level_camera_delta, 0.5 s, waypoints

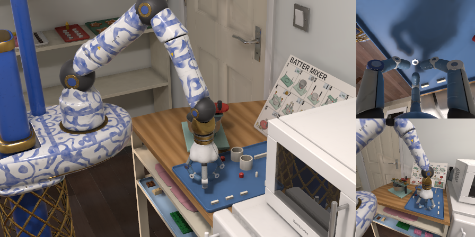R 45 930 1380, 0 100 -1, 85 -1 -53, 24, tips 0 -20 132, 17 10 132, -17 10 133. Base. Camera 1753, -2 45 89, 100 4 0

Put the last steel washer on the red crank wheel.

R499521500500500500501t500500500i500500500m500500500 B500501500
